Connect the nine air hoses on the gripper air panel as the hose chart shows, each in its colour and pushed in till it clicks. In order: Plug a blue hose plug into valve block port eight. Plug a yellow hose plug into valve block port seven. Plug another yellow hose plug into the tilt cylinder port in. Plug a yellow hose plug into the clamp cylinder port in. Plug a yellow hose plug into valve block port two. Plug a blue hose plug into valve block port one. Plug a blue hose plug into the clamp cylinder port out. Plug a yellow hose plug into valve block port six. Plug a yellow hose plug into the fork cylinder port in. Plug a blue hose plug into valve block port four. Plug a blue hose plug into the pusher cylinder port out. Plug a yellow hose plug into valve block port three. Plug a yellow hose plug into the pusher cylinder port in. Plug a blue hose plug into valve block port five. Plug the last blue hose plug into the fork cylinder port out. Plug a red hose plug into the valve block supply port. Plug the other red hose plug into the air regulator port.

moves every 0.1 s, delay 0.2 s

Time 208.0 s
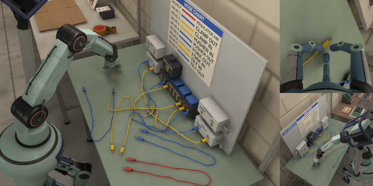C544 R454766599493581559581470551022t500481633i516509632m484510632e423658507

hold
R500500501
R501502501500499501500
R502504501499497501500
R502505501
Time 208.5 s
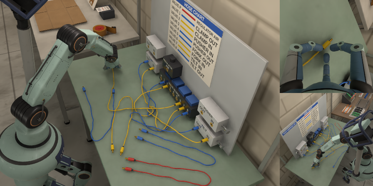C544 R454767600493581559581470551022t500481633i516509632m484510632e424659508

R500506502
R500506502
R500505501
R500505500
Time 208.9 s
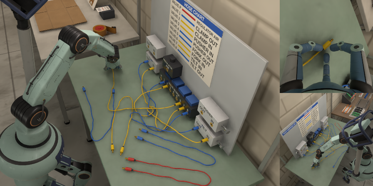C544 R454769600491581558580471553022t500481633i516509632m484510632e425661509

R500506500
R500506500
R500506500
R500500500
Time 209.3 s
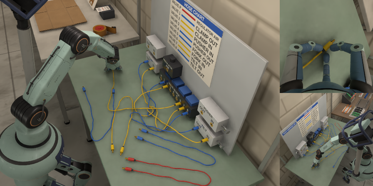C544 R454771601491581558580471553022t500481633i516509632m484510632e426662510

hold
Rm499499500
hold
hold
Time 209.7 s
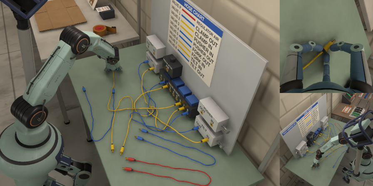C544 R454772601491581558580471553022t500481633i516509632m484510632e426663510

hold
Rt500501500i499500500m500500501
R500501500t500505500i496498500m504498500
R500502500
Rt500505500i496498500m504497500
R500502500t500502500i500500501m504497500
Rt500499500m504497500
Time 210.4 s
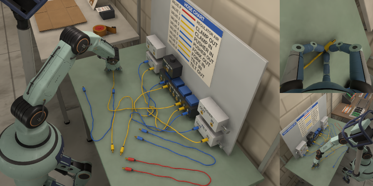C544 R454772601491581558580471553015t500485633i514508632m487508632e426663510

Rm504497500
Rt500501499i499499499m500500499
Rt500504498i496498498m503498497
Ri494497497m504498496
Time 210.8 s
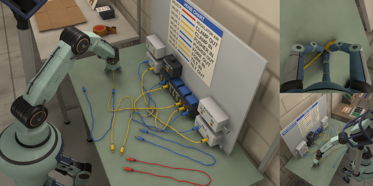C544 R454772601491581558580471553013t500485633i515508633m490506633e426663510

hold
Rt500504498i495498498
Ri497498499
hold
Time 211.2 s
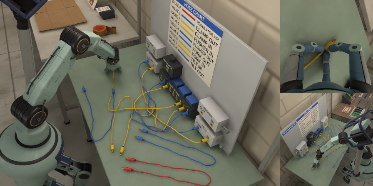C544 R454772600491581558580471553011t500486633i513507631m490506632e426663510

hold
Rt500504497i498499500
Rm503497498
hold
